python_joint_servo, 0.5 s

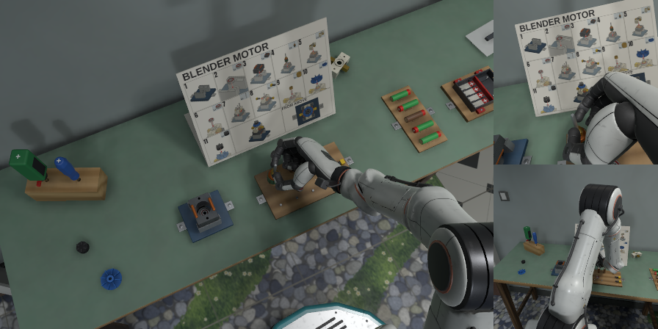R joints 28 28 125 -54 -47 101, 636 -74 891, 30 64 -71, 91 -42 0, 3, tips 24 48 155, 26 84 157, 9 61 106, -14 57 94, -30 55 84. Torso joints 527. Base. Camera 299 199 1928, 34 -20 -92, -49 -87 0
arm.servo_j([0.484, 0.487, 2.190, -0.938, -0.820, 1.755])
arm.gripper.move(0.003)
arm.move_thumb(0.024, 0.048, 0.155)
arm.move_index(0.026, 0.084, 0.157)
arm.move_middle(0.009, 0.061, 0.106)
arm.move_ring(-0.014, 0.057, 0.094)
arm.move_little(-0.030, 0.055, 0.084)
torso.move(0.527)
base.move(0.000, 0.000, 0.000)

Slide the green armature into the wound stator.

arm.gripper.move(0.000)
arm.move_thumb(0.024, 0.052, 0.154)
arm.move_index(0.027, 0.075, 0.157)
arm.move_middle(0.009, 0.062, 0.106)
